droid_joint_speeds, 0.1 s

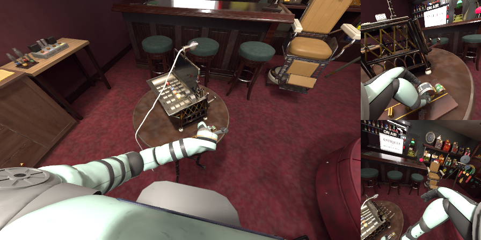R joints 153 74 -81 99 -115 128 -122, 306 -152 667, 27 40 -87, 82 -57 0, 81, tips 13 -10 103, 18 89 104, 3 90 105. L joints 30 3 -55 91 12 -101 148, 452 -59 31, 38 -44 -82, -75 -66 0, 8, tips 13 -25 104, 13 -53 105, 5 -37 59. Torso joints 413. Base. Head 11 52. Camera 69 13 588, 60 12 -79, 19 -98 0

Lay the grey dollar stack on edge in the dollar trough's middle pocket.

[0.00, 0.00, 0.00, 0.00, 0.00, 0.00, 0.00, 0.00, 0.000, 0.000, 0.000, 0.000, 0.000, 0.000, 0.000, 0.000, 0.000, 0.00, -0.02, 0.05, 0.06, 0.03, -0.07, -0.04, 1.00, 0.000, 0.000, 0.000, 0.000, 0.000, 0.000, 0.000, 0.000, -0.014, 0.000, 0.000, 0.000, 0.00, 0.00, 0.00]
